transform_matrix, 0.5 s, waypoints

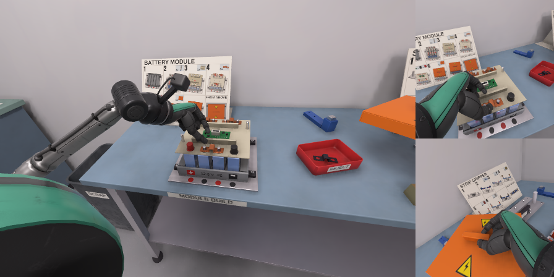R 760 -216 205, 38 70 -61, 87 -49 -2, 5, tips 16 33 125, 16 61 125, 6 45 63, -10 43 56, -22 42 51. L 451 304 158, 25 -43 -87, -91 -41 -6, 15, tips 15 -26 124, 15 -68 126, 7 -44 73, -10 -42 64, -21 -39 59. Base. Head 35 30. Camera 136 52 446, 63 49 -60, 57 -82 -8
right matrix: 0.313 0.872 0.377 0.760 0.521 -0.489 0.700 -0.216 0.794 -0.022 -0.607 0.205; gripper: 0.005; thumb: 0.016 0.033 0.125; index: 0.016 0.061 0.125; middle: 0.006 0.045 0.063; ring: -0.010 0.043 0.056; little: -0.022 0.042 0.051
left matrix: 0.328 -0.911 0.250 0.451 -0.807 -0.408 -0.427 0.304 0.491 -0.062 -0.869 0.158; gripper: 0.015; thumb: 0.015 -0.026 0.124; index: 0.015 -0.068 0.126; middle: 0.007 -0.044 0.073; ring: -0.010 -0.042 0.064; little: -0.021 -0.039 0.059
base: 0.000 0.000 0.000
head: 0.608 0.531

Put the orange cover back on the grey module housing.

right matrix: 0.293 0.887 0.356 0.752 0.529 -0.461 0.713 -0.197 0.796 -0.021 -0.605 0.206; gripper: 0.000; thumb: 0.017 0.044 0.122; index: 0.018 0.049 0.122; ring: -0.010 0.042 0.056; little: -0.021 0.041 0.051
left matrix: 0.363 -0.886 0.290 0.448 -0.774 -0.460 -0.435 0.324 0.519 -0.066 -0.852 0.168; gripper: 0.033; thumb: 0.015 -0.012 0.125; index: 0.015 -0.082 0.126; middle: 0.006 -0.043 0.074; ring: -0.010 -0.041 0.065; little: -0.021 -0.040 0.059
